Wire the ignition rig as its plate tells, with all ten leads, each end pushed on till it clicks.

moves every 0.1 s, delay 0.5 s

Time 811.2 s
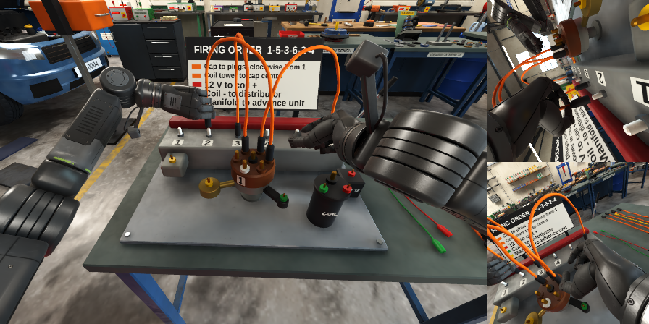C540 R526553336437555554565500576008t517530607i518564608m507543574r490540566l479539559e607568287 L477564385556540573421501561000t518463606i519447608m507455562r490456555l478458550e416570297 E500530

L499505499
L500504499
L500504499
R500499499 L500504499
hold
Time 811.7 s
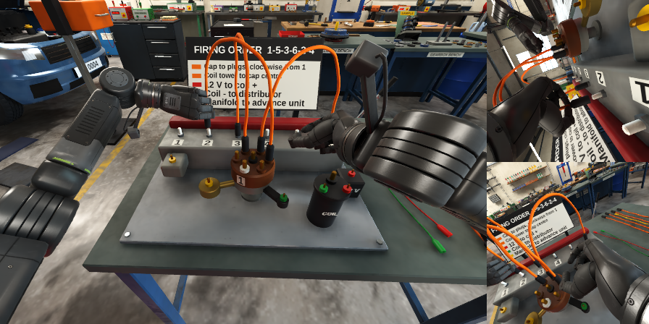C540 R526553336436555554565500576008t517530607i518564608m507543574r490540566l479539559e607568287 L477565384557539573421503561000t518463606i519447608m507455562r490456555l478458550e416571296 E500530

hold
hold
L500504499
L499509499
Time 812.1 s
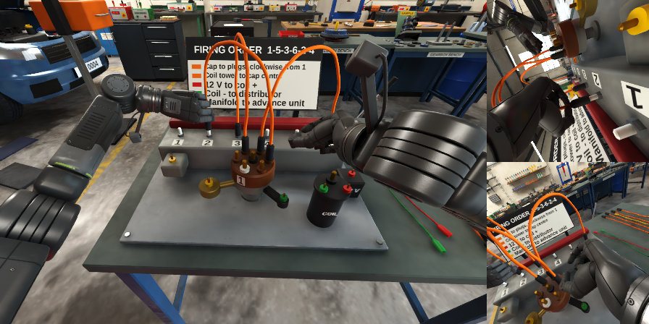C540 R526553336437555554565500576008t517530607i518564608m507543574r490540566l479539559e607568287 L477567385557538573421503561000t518463606i519447608m507455562r490456555l478458550e416572296 E500530

L499513500
L499516500t502484491i503515490
L500518501t503481489i504518488
L500519501t503479487i505520486
L500519500t504477484i505522483
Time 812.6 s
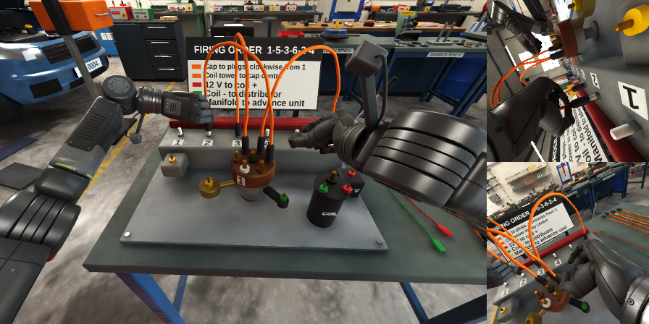C540 R526553336436555554565500576008t517530607i518564608m507543574r490540566l479539559e607568287 L477568385557538573421504561000t517463606i519447608m507455562r490456555l478458550e416573296 E500530

Lt504475482i506524481
Lt505474481i506524479
R499499500
L499513499498500501500i506524480
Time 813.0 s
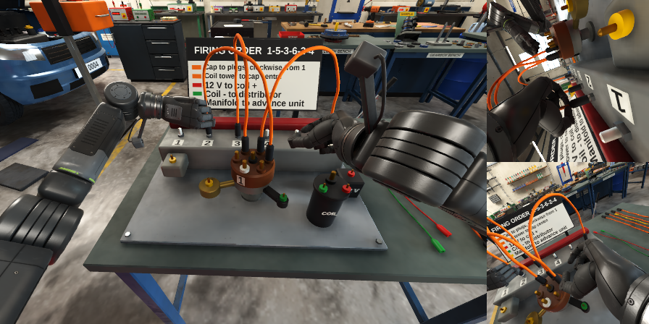C540 R526553336436555554565500576008t517530607i518564608m507543574r490540566l479539559e607568288 L476571386558537573421503561000t517463606i519447608m507455562r490456555l478458550e417575296 E500530

hold
hold
R501499499500499500500t500500499i500498499 L499512499t504477484i505522483m500500502r500501501l500500501
R502499499500496499500t501504498i501495498m500500499r500500499l500501499 L499509499t502488493i502511492m500501505r500500503
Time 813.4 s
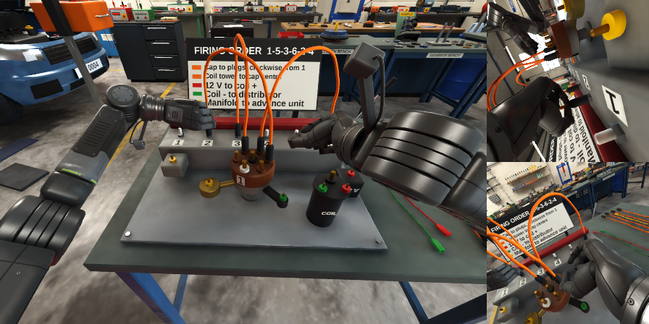C540 R526553336436555554565500576008t517530607i518564608m507543574r490540566l479539559e606568288 L476572386557537573421503561000t517462605i519447608m507455562r490456555l478458550e417575296 E500530

R505500499500493499500t500501499i500498499m499500500r500500501l500501500 L500506499500500500500t501502499i500496498m499499508r500502505l501502505
R508500499499489498500t500500501i500501501l500500501 L500503499t500507501i498490500m499501509r500502506l501503508e497500498
R510501498499487498500m500500501r500500501 L499501498t500509502i498489501m500501507
R511500497499485498500t500499501 L499496497t501505502i498493501m500501504
R512501496499484498500 L497491494m500500503r500500502
R512501497499484497500 L494486490501500500500t501499500i500501500r500500502
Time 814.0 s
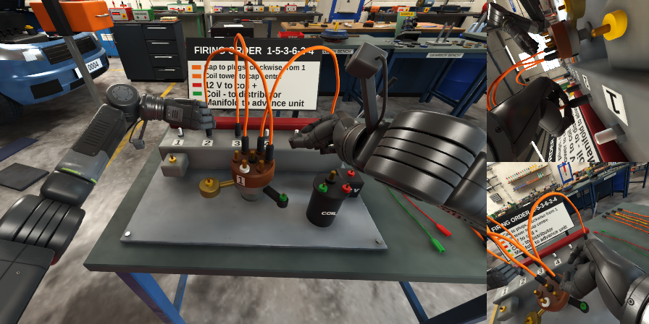C540 R526554336435556552562500578005t518532605i518561607m507543573r490540565l478539559e609569285 L476572386557538573421503561000t517463605i520446608m507456565r490457557l478458551e417575296 E500530

R511502498499484497500 L487478483501500501500r500500502
R511501498499484497500 L482471476r500500502
R511502498499485498500 L484463469499496502500
R511502498500485498500 L492460463497491503500r500501501
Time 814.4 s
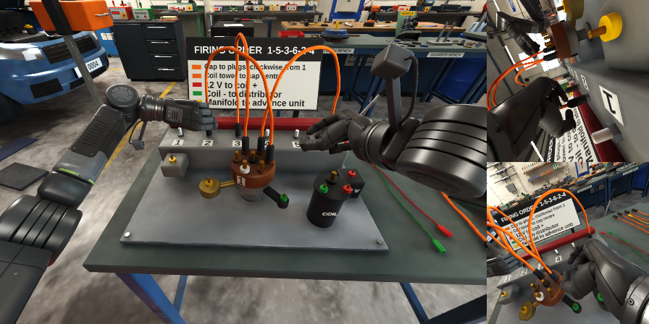C540 R530555335428559538546500589007t518531607i518563608m506543574r490540566l478539560e619570275 L476572385557538573421503561009t517471607i518435608m506457574r490459563l479461559e415574295 E500530

R511502498500484497500 L506458460494484505500
R511501498500484497500e506497491 L518460459492478505500e475473489
R511502498500485497500 L526461458490475504500
R512502498500485497500 L529462457488473503500
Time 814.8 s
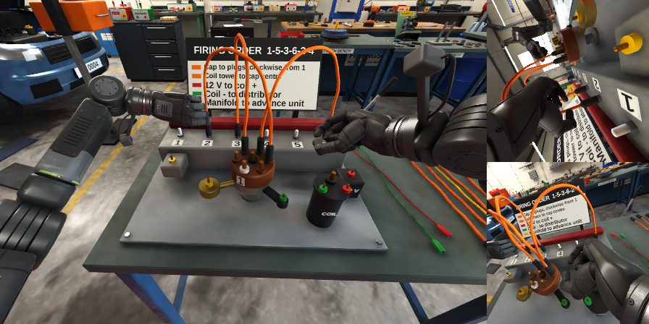C540 R535556334424562520525499597007t518531607i518563608m506543574r490540566l478539560e625570267 L471563378556538573420502560008t518470607i518436608m506457575r490459565l479461559e406574291 E500530

R511502498500484497500 L532462457487472502500
R511501498501484498500 L532462458487471501500
R510501498501484498500 L532461458487470499500
R510502497501484497500 L531461458488471498500
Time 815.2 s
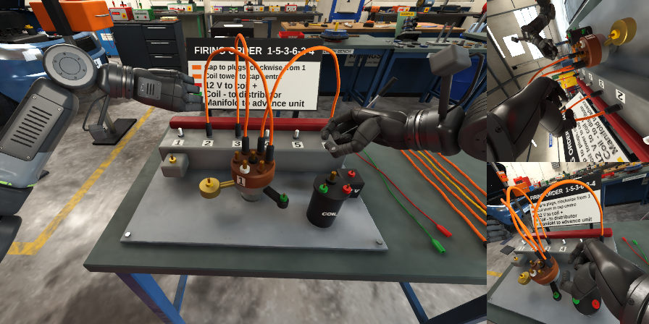C540 R540557333424565503504499600007t518531607i518563608m506543574r490540566l478539560e627569263 L473547362534547581408500538008t518469607i518436608m506457575r490460566l479461559e396564286 E500530

R510502497501485497500 L529462459488472497500
R510501498501486497500 L527464461488473497500
R507500498501488497500 L522470467490477497500
R504500498501491498500 L517478475493483497500
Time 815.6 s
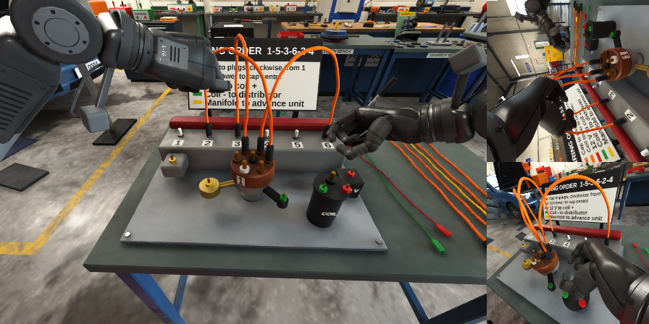C540 R545558332428568487482499598007t518531607i518563608m506543574r490540566l478539560e627570264 L485532345499562578400500499008t518469607i518436608m506457575r490460566l479461559e404542291 E500530

R502500499500495499500 L509486484496489498500
R500500500500498499500 L503493492498495499500
L500497497499498499500
hold
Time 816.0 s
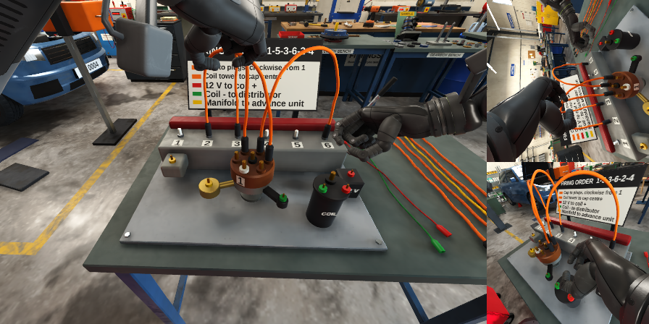C540 R549559331434571474462499593007t518531607i518563608m506543574r490540566l478539560e624571267 L496518329474574562408500461008t518469607i518436608m506457575r490460566l479461559e422520293 E500530

hold
hold
hold
hold
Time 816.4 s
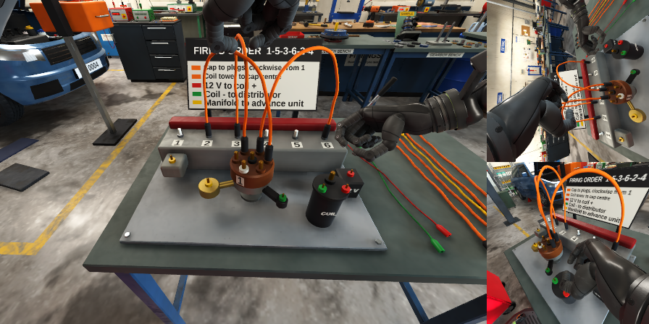C540 R550560331437572470456499590007t518531607i518563608m506543574r490540566l478539560e623571268 L500513323468578554414500449008t518469607i518436608m506457575r490460566l479461559e428515292 E500530

R498499498 L498500499
hold
L498499499
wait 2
B501499499
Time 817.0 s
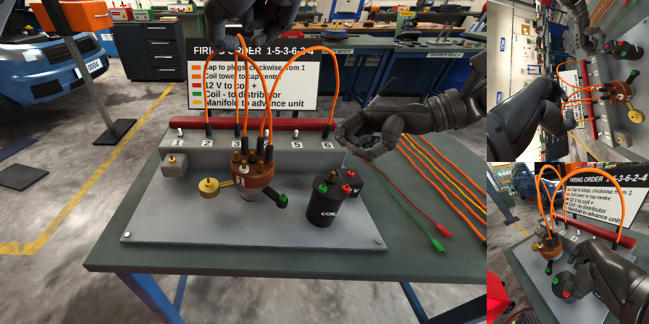C540 R550560331437572470456499590007t518531607i518563608m506543574r490540566l478539560e624571268 L500513323468578554414500449008t518469607i518436608m506457575r490460566l479461559e428515292 E500530

B503495496
B506488492
R501499500 B509480487
B513473483
B516466478
B518460474
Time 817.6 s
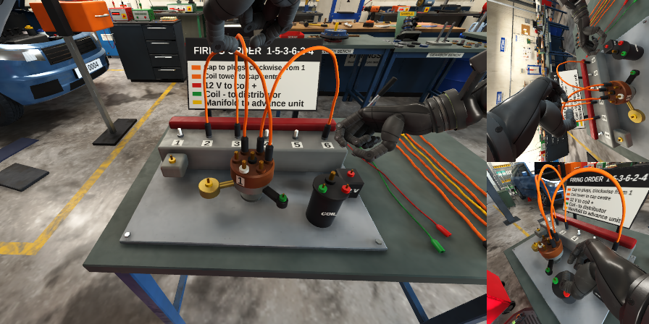C540 R550560331438572470456499590007t518531607i518563608m506543574r490540566l478539560e625571268 L500513323468578554414501449008t518469607i518436608m506457575r490460566l479461559e429515292 E500530

B521454470
B523449467
B525445464
B526441461
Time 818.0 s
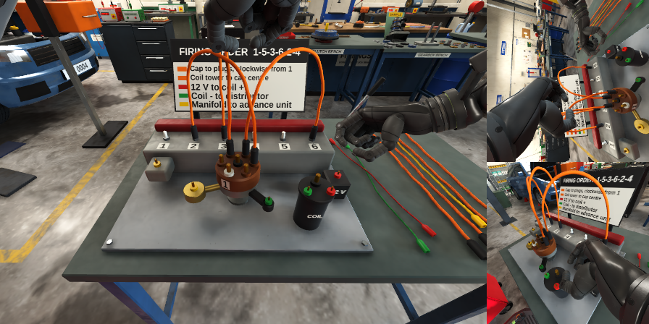C540 R550560331438572470456499590007t518531607i518563608m506543574r490540566l478539560e627571268 L500513324468578554414501449008t518469607i518436608m506457575r490460566l479461559e431515294 E500530

B528437458
B529435457
L500499498 B530433457
B530431456
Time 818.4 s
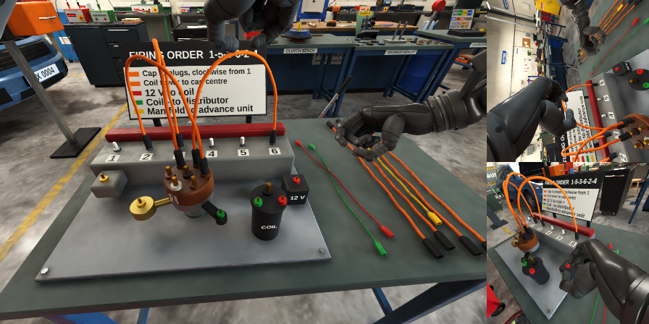C540 R550560331438572470456499590007t518531607i518563608m506543574r490540566l478539560e628571268 L500513324468578554414501449008t518469607i518436608m506457575r490460566l479461559e433515294 E500530

B530431455
B530432455
B530433456
B529436458
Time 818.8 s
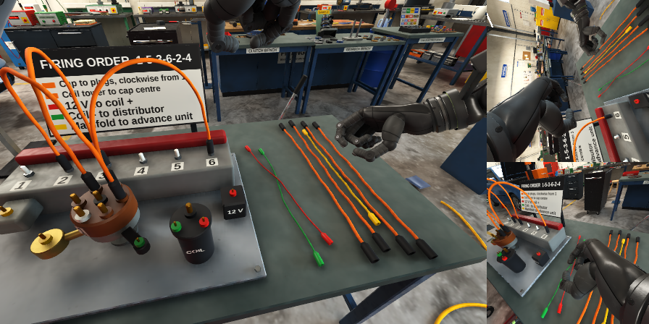C540 R550560331437572470456499590007t518531607i518563608m506543574r490540566l478539560e628571267 L500513323468578554414500449008t518469607i518436608m506457575r490460566l479461559e433515294 E500530

B528438459
B526442462
B524447465
B522452468
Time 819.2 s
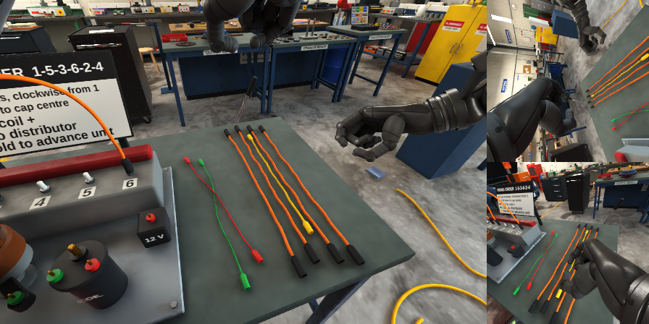C540 R550560330437572470456499590007t518531607i518563608m506543574r490540566l478539560e628571267 L500513323468578554414500449008t518469607i518436608m506457575r490460566l479461559e432515294 E500530

B519457472
B517463476
B515469480
B512476484
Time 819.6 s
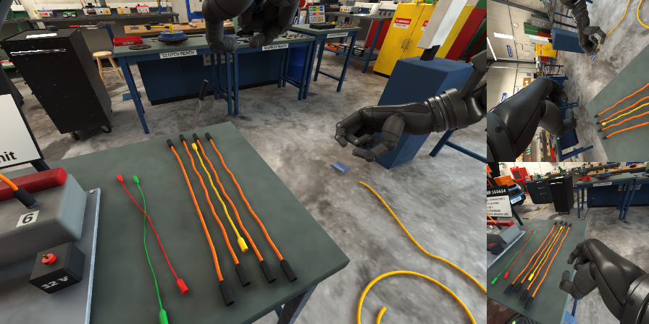C540 R550560330437572470456499590007t518531607i518563608m506543574r490540566l478539560e627571267 L499513323468578553414500449008t518469607i518436608m506457575r490460566l479461559e431515293 E500530

B508483489
B504491494
hold
hold
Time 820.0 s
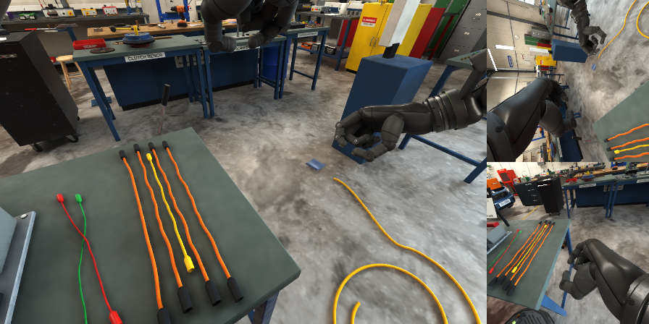C540 R550560330437572470456499590007t518531607i518563608m506543574r490540566l478539560e625571268 L499513323468578554414500449008t518469607i518436608m506457575r490460566l479461559e429515293 E500530

hold
hold
hold
hold
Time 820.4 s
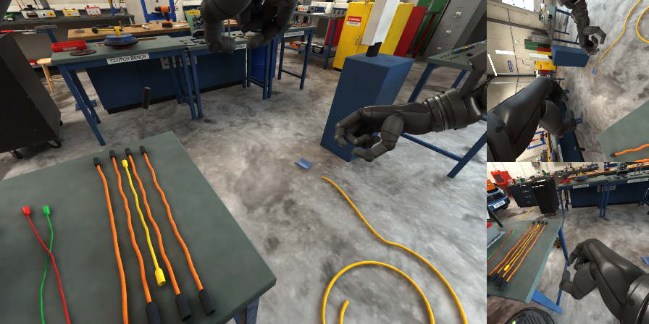C540 R549560330437572470456499590007t518531607i518563608m506543574r490540566l478539560e623571268 L499513323468578553414500449008t518469607i518436608m506457575r490460566l479461559e426515291 E500530

hold
hold
R494500497500497499500 L494503502
R489502494501493499500 L489508507
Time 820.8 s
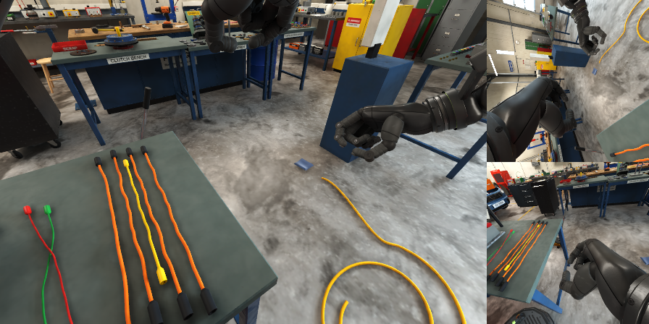C540 R550560331437572470456499590007t518531607i518563608m506543574r490540566l478539560e624571268 L500513323468578554414500449008t518469607i518436608m506457575r490460566l479461559e428515292 E500530

R479506491501487498500 L479517515
R470508487502482497500 L470524521
R462510483503478497500 L463530526
R458512480503475496500 L459533529500499500500
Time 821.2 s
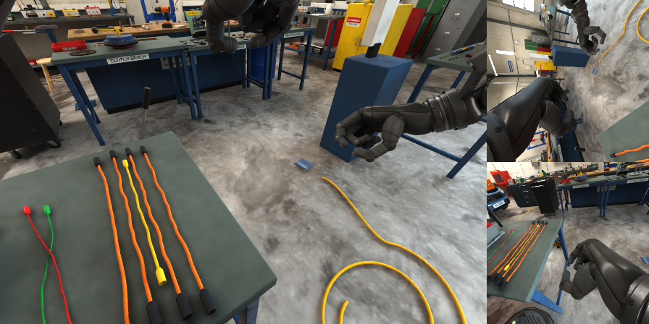C540 R550560331438572470456499590007t518531607i518563608m506543574r490540566l478539560e623571268 L499513323468578554414500449008t518469607i518436608m506457575r490460566l479461559e427515292 E500530

R456513480503474496500 L458534529
R457512480504473497500 L459534529
R456512479504473498500 L459535530
R456512479505473498500 L458535531500499500500
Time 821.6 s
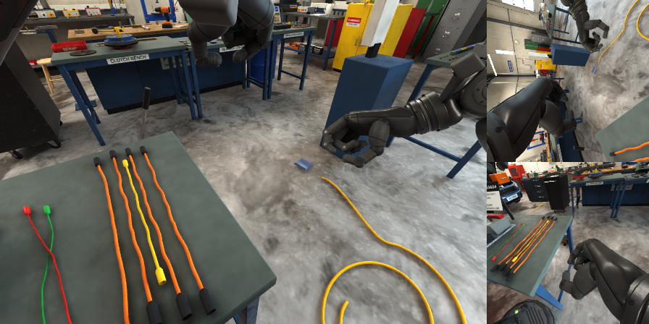C540 R541563326447575460439499579007t518531607i518563608m506543574r490540566l478539560e617573275 L490521330468578554414500449008t518469607i518436608m506457575r490460566l479461559e416525293 E500530

R457513480505474498500 L458535530e471527485
R457513479505473499500 L458535530
R457513479505474500500e457501520 L459535530
R457512479505474500500 L460534530
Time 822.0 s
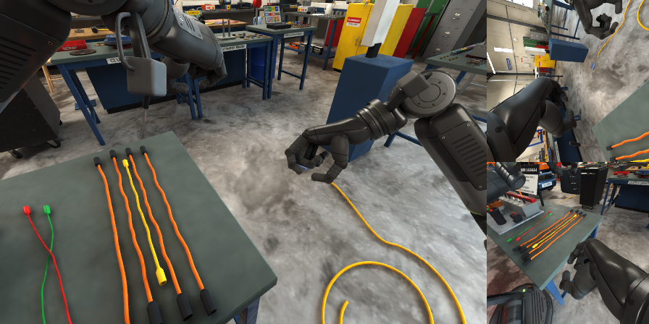C540 R525569317469579447414500551007t518531607i518563608m506543574r490540566l478539560e604576287 L474536343468578553415500448008t518469607i518436608m506457575r490460566l479461559e403539290 E500530

R458513479505474500500 L459535530500499500500
R458513479505474501500e454494514 L459535530
R458512479505474502500e460483513 L460534530
R460513478505475502500e461479511 L461534530
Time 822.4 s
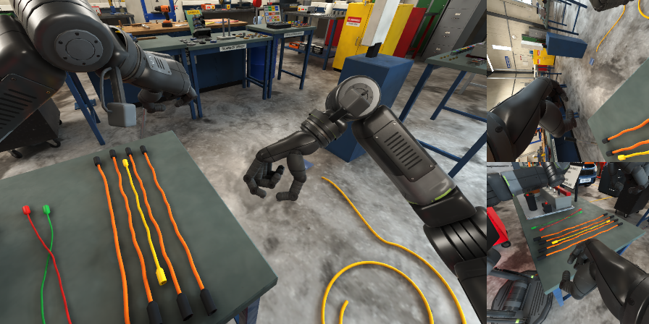C540 R508574308491583445401500515007t518531607i518563608m506543574r490540566l478539560e587577296 L457551355467579553415500447008t518469607i518436608m506457575r490460566l479461559e392549283 E500530

R467515480504478503500e467483507 L461533529
R475517481502482504500e473493503 L462534529500499500500
R487520484500489505500 L467534526500499501500
R497522486499495505500 L473534524
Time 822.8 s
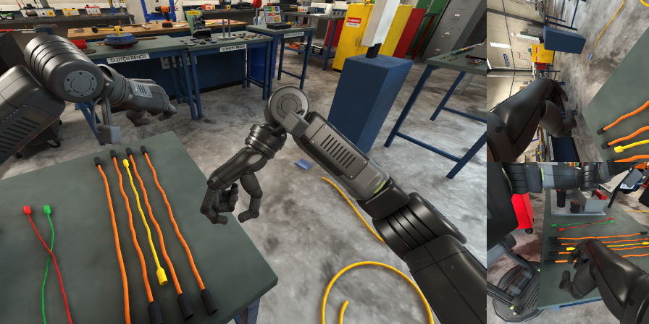C540 R491581300511587452403500477007t518531607i518563608m506543574r490540566l478539560e569574302 L440566368467579552416500446008t518469607i518436608m506457575r490460566l479461559e387558279 E500530

R504524488498499505500 L482533519499500503500
R507524489497500506500 L487532516498500503500
R506521491497500505500 L492529512498500503500
R505516493497500504500 L493524509499500503500
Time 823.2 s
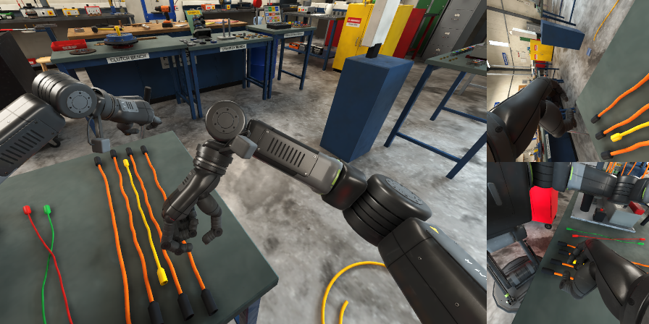C540 R479588293521590461414498449007t518531607i518563608m506543574r490540566l478539560e558571303 L424581381467579551416500446008t518469607i518436608m506457575r490460566l479461559e388563278 E500530

R503510495 L497517505
R502504497 L498509503500500502500
R502501498 L500502501
hold
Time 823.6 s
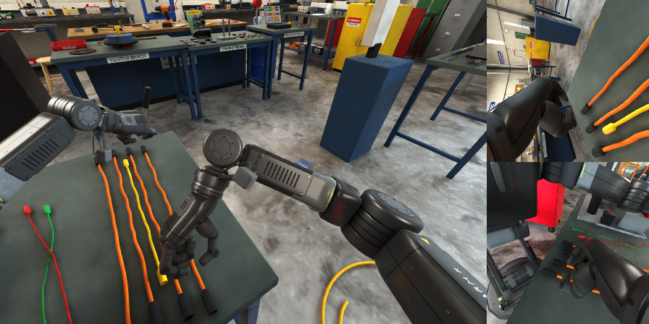C540 R480598288515590458416489447007t518531607i518563608m506543574r490540566l478539560e563581300 L415595388464579549416496446008t518469607i518436608m506457575r490460566l479461559e391568281 E500530

R501499499
hold
hold
hold
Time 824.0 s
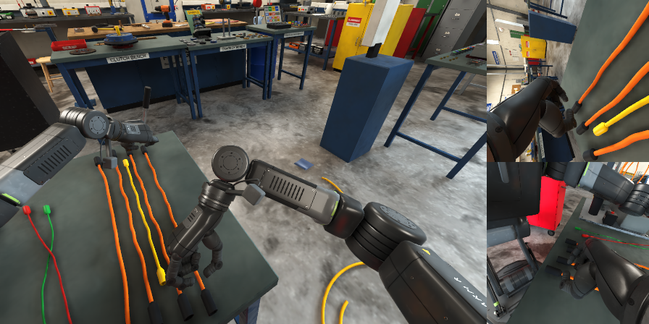C540 R481602286513589456416486447007t518531607i518563608m506543574r490540566l478539560e564584299 L414601391462579549416493446008t518469607i518436608m506457575r490460566l479461559e393569282 E500530

hold
R503499499 L503498499
L503497499
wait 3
R500504499500500501500 L502504499
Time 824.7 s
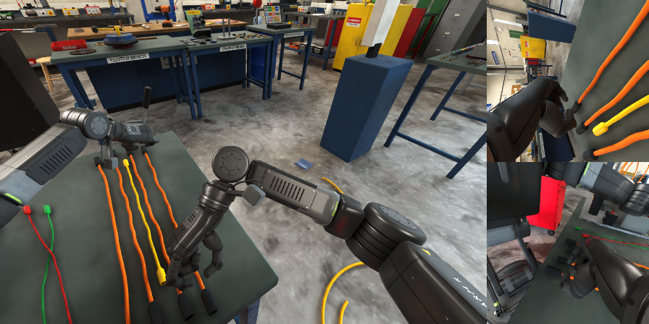C540 R481602286513589456416487447007t518531607i518563608m506543574r490540566l478539560e564584299 L413602391462578549416493446008t518469607i518436608m506457575r490460566l479461559e393569282 E500530

R500509499 L502510499500499499500
R501514499 L502515499
R501515499t500503500i500497500 L501515499t499497500i500503500
R501515499t500505500i501495500e501504498 L502514499t500495500i501505500
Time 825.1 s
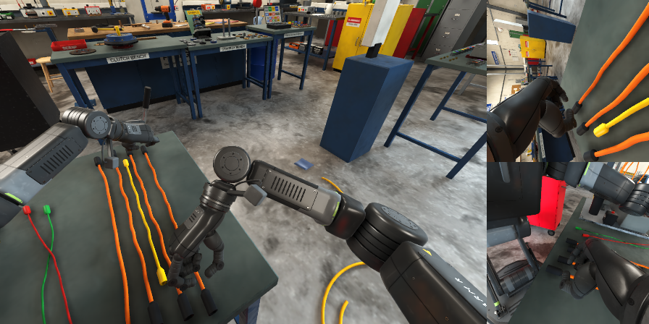C540 R481602286513589456416487447007t518531607i518563608m506543574r490540566l478539560e564584299 L414601391462578549416493446008t518469607i518436608m506457575r490460566l479461559e393569282 E500530

R501512499i501495500 L501511498
R501507499i501495500 L501506499i501505500
R501503499i500495500 Li500505500
R501501499t500501500i500495500 Lt500499500i500505500
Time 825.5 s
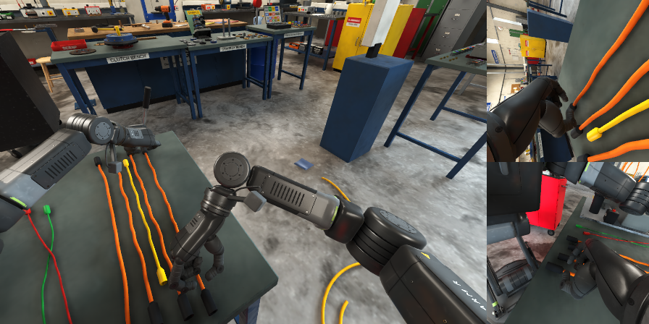C540 R481607286512589456416486448006t518532607i518563608m506543574r490540566l478539560e565587298 L414607391462579548417494445007t518469607i518437608m506457575r490460566l479461559e393572282 E500530

R501501499t500502500i500495500 L500501498t499498500i500505500
Rt500503500i501495500 Lt500497500i501505500
Rt500504499i500500499 Lt500496499i500500499
Rt501510494i502490494m500500499r500500498l501500499 Lt500499499i500500499
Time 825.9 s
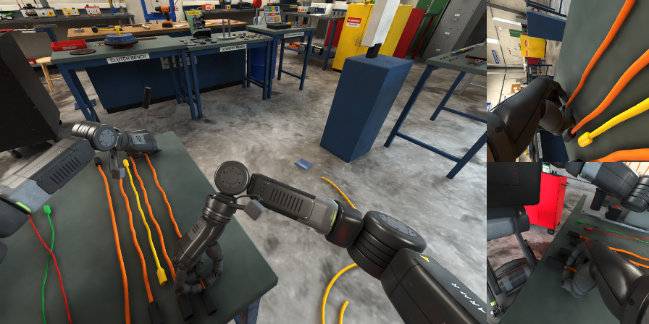C540 R481611287512589456416486448000t518536607i519556608m506543574r490540566l478539560e565588298 L415610391462579549416494445000t518464607i519443608m506457575r490460566l479461559e394573282 E500530

Rt503520486i504481486m500500497r500500497l501500497 Lt501490494i502511494m500500498r500499499l500500499
Rt504526479i506475479r500500497 Lt502481487i504521487m500500497r500500497l501499498
R501500499i506476480m500500497r500500497l501500497 L501501499t504474480i507526479m500500497l501500497
Rm500500497r500500497l501501497 Li506525480m500500497r500500497l501499497
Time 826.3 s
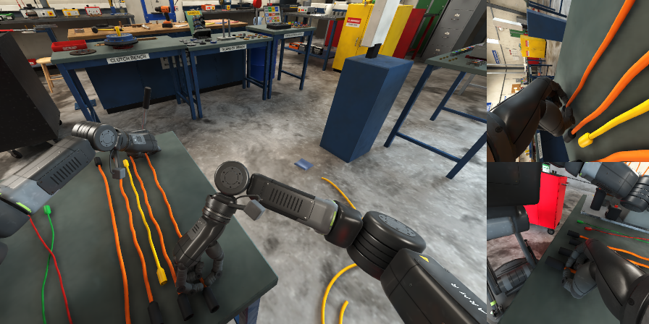C540 R481611287512589456416486448000t518536608i519554608m506543574r490540566l478539560e565588298 L415610391463579549416494445000t518464607i519444609m506457575r490460566l479461559e394573282 E500530

Rm500500497r500500497 Lm500500497r500500497
Rm500500497r500500497l500500498 Lt503475482m500500497r500500497l500500498
Rt504526479i506475480m500500497r500500497l500500498 Lm500500497r500500497l500500498
Rm500500497l500500498 Lm500500497l500500498
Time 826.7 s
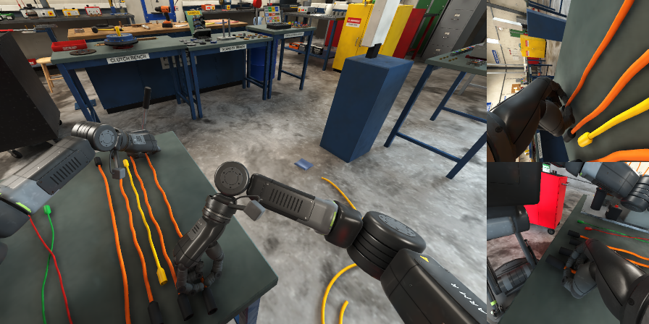C540 R481611287512589456416486447000t518538606i519553607m507543571r490540563l479539557e565588298 L414610391462579549417494445000t518463606i519445608m506456572r490460564l479461557e394574282 E500530

Rm500500497r500501498l500501498 Lm500500497r500499497l500499498
Rm500500497 Lm500500497l500499498
R501498499501500501500m500501498r500501499l500501499 L500499499499500500500m500500497
R501496499503500502500r499501499l500501499 L500496499497500499500r499499499l500499499
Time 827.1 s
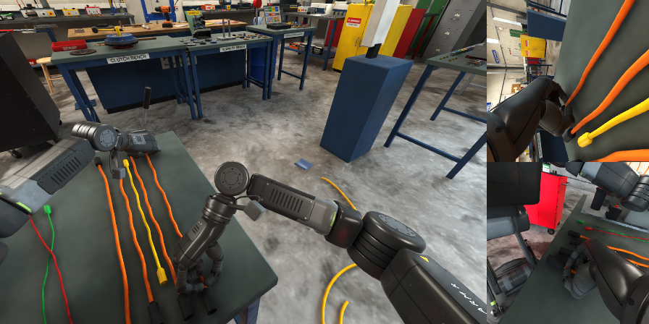C540 R481611287512589456416486447000t518538607i519553607m507543567r490540559l479539554e565588298 L415610391462579549417494445000t518462606i519445607m506456569r490460560l479460554e394574282 E500530

R501491499506500503500m500501499 L501491498494499497500m500499498r499499499l500499499
R501485499509501504500t504527478i506475479m500501499r500501499l500501499 L502485497491499494500t503478485i505523484
R501480499515502506500r500501499 L505478494486499489500t502482488i504520487m500499498r500499498l500499498
R501478498521502507500 L506475490481499484500t501486491i503516490m500499498
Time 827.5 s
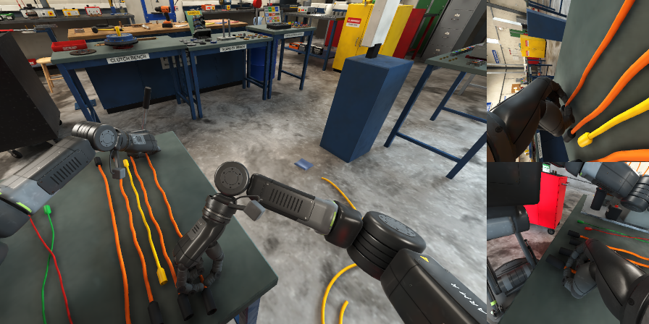C540 R481611287512589456416486447000t517538607i519553608m507544564r490541557l479541552e565588298 L415610391463579548416494445000t518462606i519445607m506456565r491459557l479459552e394573282 E500530

R501475498526502509500r500501499 L510471486477498480500t501486492i503515491r500499499
R501473498529502510500 L512469482475497479500t502483490i504517489r500499500
R501468499531502512500 L515464478476495480500t502481487i504520486m500500501l500500501
R501462499531501514500 L516459474477493481500t503478485i505522484
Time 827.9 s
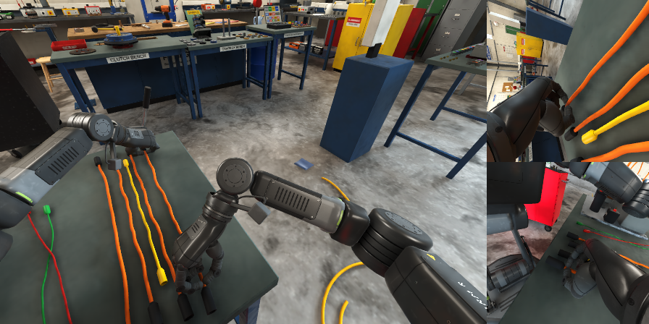C540 R481606287506595468416488447000t517538607i519553608m507545563r490542556l478542551e568585298 L415606390470588537417494445000t518463606i519445608m506455563r490458556l478458551e397569285 E500530

R501456499530501516500 L517455470478491482500
R501453500529500517500 L519453468479489483500t502482489i504518488r500499499e494484497
R506454506526499516500 L521454468481488484500t501486492i503515491m500500499l500500499
R512458512523499514500 L523455470483486484500t502483490i504517489l501500500
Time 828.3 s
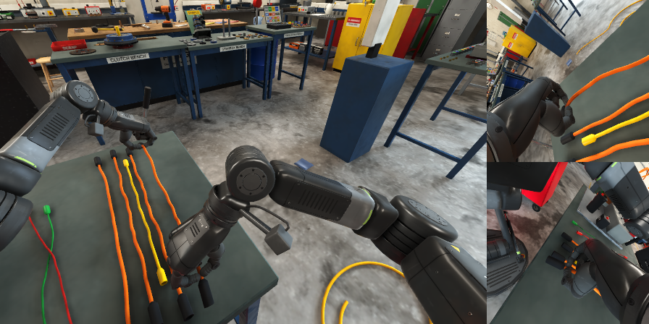C540 R480595288492599508416497446000t517538607i519553608m507545562r490543556l478542551e575577300 L420594382497600505418500442000t518463606i519445608m506454561r490457555l478458550e406559293 E500530

R521467522517499511500 L529459476486481485500t502481488i504519487m500500501
R528474531513498509500 L534462480489476486500t503478485i505521484m500500501r500500501
R534479537509498507500 L541466485492472488500t502481488i504519487
R537481539508498506500 L545469488494468490500t503478485i505521484e479504483
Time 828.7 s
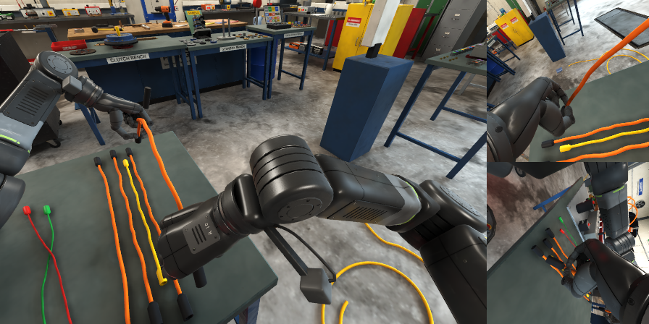C540 R480576291470583546416500445000t517538607i519553608m507545562r490543556l478542551e581569300 L429576369523595478428501431000t518463606i519445608m506455562r490456555l478458550e404553292 E500530

R538481541507499505500 L548470490496465491500e483497486
R538481542507499505500e527503481 L549471490498464490500t502482489i504518488m500500499r499500499
R537481541508498505500 L550471490499465490500t501486492i503515491
R538481541508498505500 L551470489500465490500
